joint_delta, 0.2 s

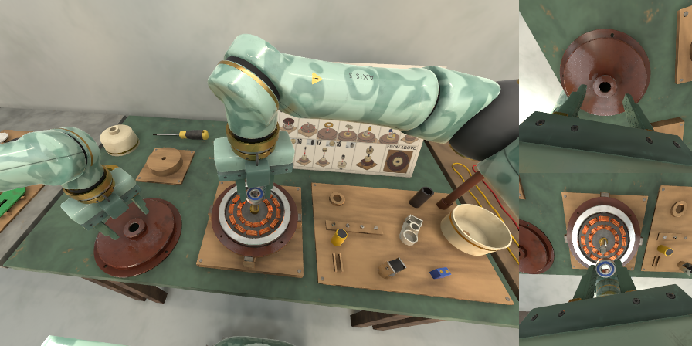R joints 99 7 -83 104 -130 120 42, 385 38 172, 1 0 -100, 26 -97 0, 34. L joints 75 78 -79 132 108 -100 -35, 356 323 60, 0 -1 -100, 86 -50 0, 66. Torso joints 289. Base. Head 6 50. Camera 163 8 495, 64 6 -77, 10 -100 0

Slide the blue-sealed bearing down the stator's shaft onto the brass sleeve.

R500500499496500499497490 B500500500 E500500
